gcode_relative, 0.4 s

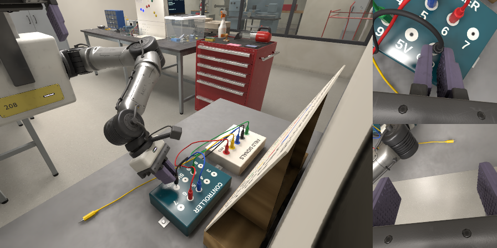R 521 -11 429, 42 0 -91, 0 -100 0, 94. L 694 131 86, 56 27 -78, 42 -91 0, 10. Camera 961 -95 481, -56 62 -55, 75 67 0

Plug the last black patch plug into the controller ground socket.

T2 G91 G1 X-0.5 Y-0.4 Z-6.8 A0.3 B-0.7 C0.0 S0.1
